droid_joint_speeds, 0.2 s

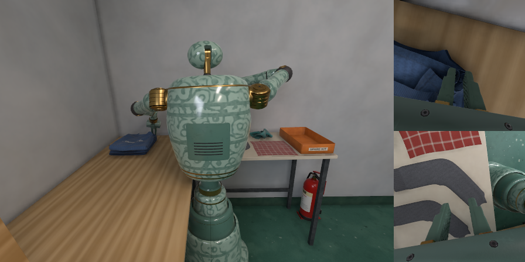R joints 121 44 -113 114 140 -102 5, 408 -207 1057, -11 -8 -99, -99 -4 11, 30. L joints 75 46 -83 54 -129 67 -2, 624 475 862, 31 16 -94, 8 -99 -14, 14. Torso joints 346. Base. Camera -867 -11 1357, 95 7 -31, 6 -100 -4

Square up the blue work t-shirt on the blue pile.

[0.00, 0.00, 0.00, 0.00, 0.00, 0.00, 0.00, 0.73, 0.02, 0.01, -0.04, 0.17, -0.09, 0.06, 0.16, 0.87, 0.000, 0.000, 0.000, 0.00]
